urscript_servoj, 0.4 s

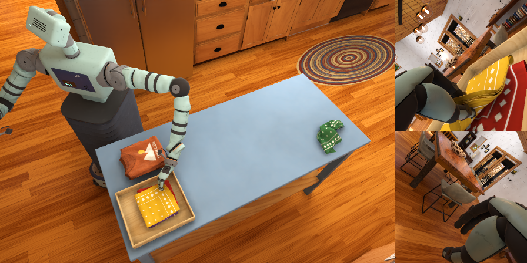R joints 36 38 -15 116 57 -96 58, 545 -202 1012, 26 5 -97, 95 17 26, 31, tips 12 17 104, 18 61 105, 3 62 105. L joints 26 103 -74 100 84 35 -5, 419 533 905, 48 -4 -88, -88 8 -48, 1, tips 12 -30 106, 18 -43 106, 3 -43 106. Torso joints 280. Base. Camera 864 787 2098, -56 -11 -82, -24 97 3
servoj([0.6204, 0.6589, -0.2651, 2.0167, 0.9886, -1.6683, 1.0074]) # right
rq_move(156) # right
set_thumb([0.012, 0.017, 0.104]) # right
set_index([0.018, 0.061, 0.105]) # right
set_middle([0.003, 0.062, 0.105]) # right
servoj([0.4501, 1.7989, -1.2864, 1.7477, 1.4702, 0.6050, -0.0941]) # left
rq_move(253) # left
set_thumb([0.012, -0.030, 0.106]) # left
set_index([0.018, -0.043, 0.106]) # left
set_middle([0.003, -0.043, 0.106]) # left
set_torso([0.280])
set_base([0.000, 0.000, 0.0000])

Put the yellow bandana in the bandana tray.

set_thumb([0.012, 0.018, 0.104]) # right
set_middle([0.003, 0.061, 0.105]) # right
servoj([0.4342, 1.7924, -1.2974, 1.7427, 1.4564, 0.6015, -0.0853]) # left
rq_move(255) # left
set_thumb([0.015, -0.053, 0.097]) # left
set_index([0.017, -0.029, 0.100]) # left
set_middle([0.004, -0.036, 0.102]) # left
set_base([0.000, 0.000, -0.0003])
